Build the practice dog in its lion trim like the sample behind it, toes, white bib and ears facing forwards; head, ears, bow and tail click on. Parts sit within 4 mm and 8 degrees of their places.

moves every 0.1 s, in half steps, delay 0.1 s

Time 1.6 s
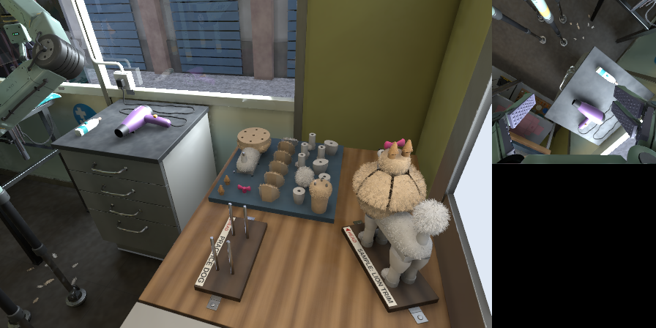C535 R309577524500600500471500596120e367555467

hold
B502499499
B509498498
B518496495
B528494492
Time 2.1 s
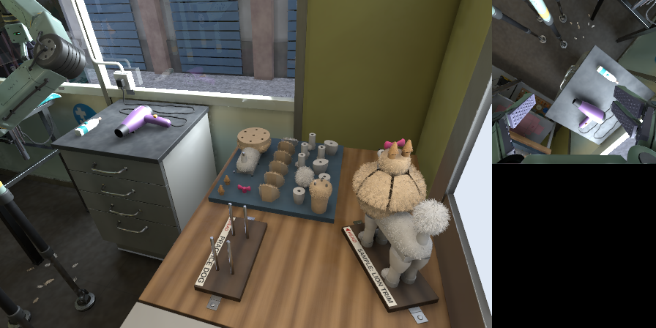C535 R311577523500600500472500596120e369555467

B537492490
B544490488
B550488487
B555487485
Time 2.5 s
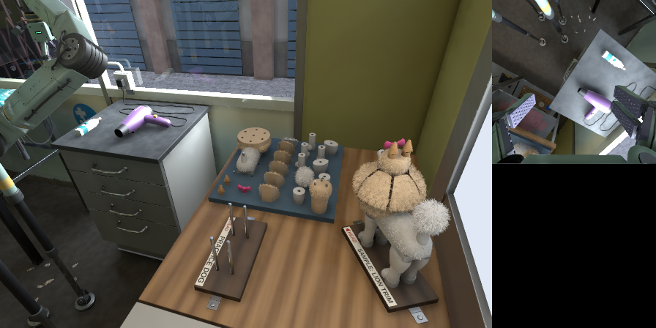C535 R332577522500600500475500597120e385555464

B561486484
B564485482
B566484482
B566484482
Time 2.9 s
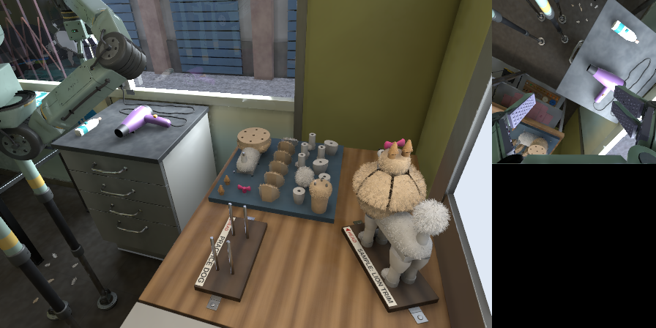C535 R364577519500600500480500598120e413555458

B566484482
B567484482
B562486483
B558487484
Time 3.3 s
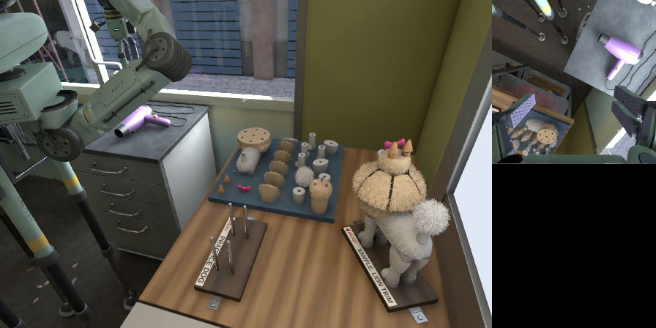C535 R399577513499600500485500599120e445555450

B554487485
B548488487
B541490489
B532493491
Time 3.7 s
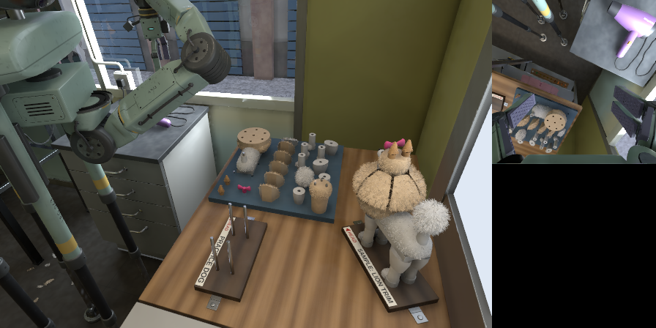C535 R426577507499600500490500599120e470556442

B524495493
B515497496
B507499498
hold
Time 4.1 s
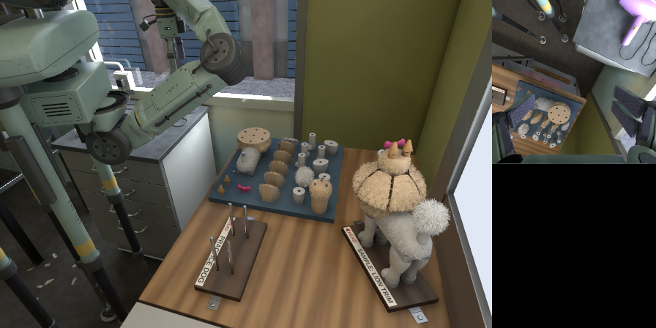C535 R436577504499600500491500600120e481556437

hold
hold
hold
hold
